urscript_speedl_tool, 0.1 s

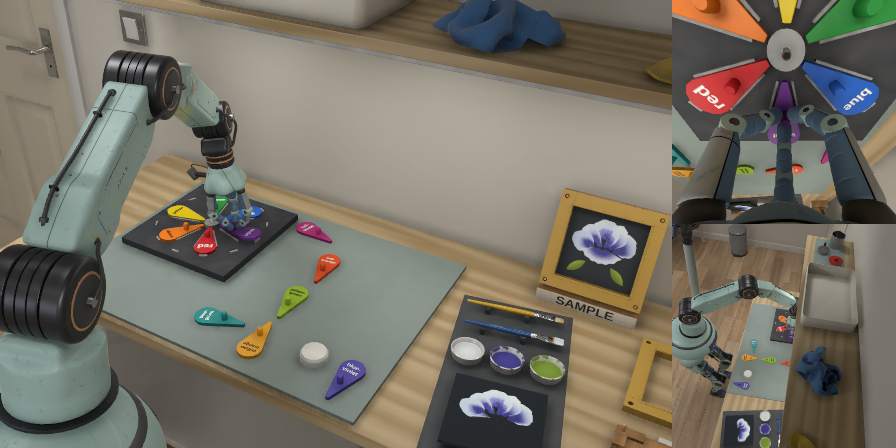R -218 855 1344, 13 99 -5, 85 -9 52, 7, tips 0 -11 145, 11 6 146, -10 6 145. Base. Camera 912, 1 54 84, 100 -1 0

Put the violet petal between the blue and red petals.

speedl(in_tool([0.017, -0.006, 0.008, 0.03, 0.05, 0.00]), a=5)
rq_move(255)
set_thumb([0.000, 0.000, 0.000])
set_index([0.000, 0.000, 0.000])
set_middle([0.000, 0.000, 0.000])
set_base([0.000, 0.000, 0.00])
